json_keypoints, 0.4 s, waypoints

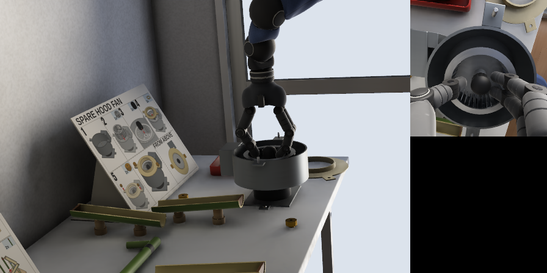R 732 -277 924, 0 -1 -100, -97 -26 1, 42, tips 0 -33 176, 15 31 178, -15 31 178. Base. Camera 38 1237 1412, 48 -84 -26, -87 -48 -9
{"arm": {"points": [732.1, -276.8, 1044.5, 761.2, -269.5, 924.3, 701.8, -285.5, 924.7], "thumb": [0.0, -33.0, 176.1], "index": [15.2, 30.9, 177.6], "middle": [-15.2, 31.1, 178.2]}, "base": [0.0, 0.0, 0.000]}

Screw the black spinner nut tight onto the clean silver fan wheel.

{"arm": {"points": [730.7, -275.5, 1044.7, 745.0, -249.2, 924.5, 715.8, -303.5, 925.0], "thumb": [0.0, -32.6, 176.0], "index": [15.2, 31.0, 177.5], "middle": [-15.2, 31.7, 178.2]}}
